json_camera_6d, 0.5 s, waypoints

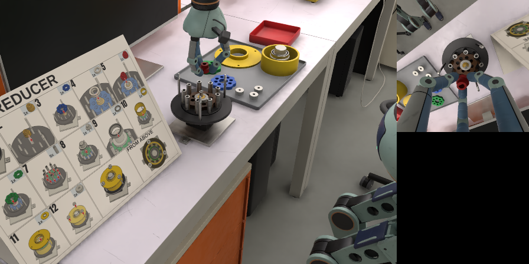R 13 -152 994, -1 79 62, -100 -5 5, 21, tips 0 -18 146, 15 9 146, -17 9 146. Base. Camera 657, 0 -79 -61
{"arm": {"position": [0.013, -0.152, 0.994], "rotation": [-0.075, 0.617, -0.784, -0.997, -0.052, 0.055], "gripper": 0.021, "thumb": [0.000, -0.018, 0.146], "index": [0.015, 0.009, 0.146], "middle": [-0.017, 0.009, 0.146]}, "base": [0.000, 0.000, 0.000]}

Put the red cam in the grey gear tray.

{"arm": {"position": [0.089, -0.200, 1.065], "rotation": [-0.376, 0.572, -0.729, -0.926, -0.232, 0.297], "gripper": 0.006, "thumb": [0.000, -0.013, 0.144], "index": [0.009, 0.005, 0.143], "middle": [-0.012, 0.007, 0.144]}, "base": [0.000, 0.000, 0.000]}
